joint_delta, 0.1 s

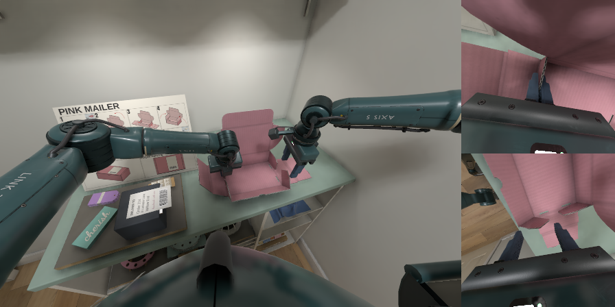R joints 110 51 -118 110 -86 70 -38, 451 -227 112, 9 2 -100, 99 8 9, 63. L joints 85 9 -104 84 -112 75 -89, 508 -5 24, 30 6 -95, 18 -98 -1, 2. Torso joints 360. Base. Camera 111 -5 494, 73 -5 -68, -7 -100 0

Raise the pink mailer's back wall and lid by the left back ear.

R482502487499482483449500 L492493496485510501485498 B500500500
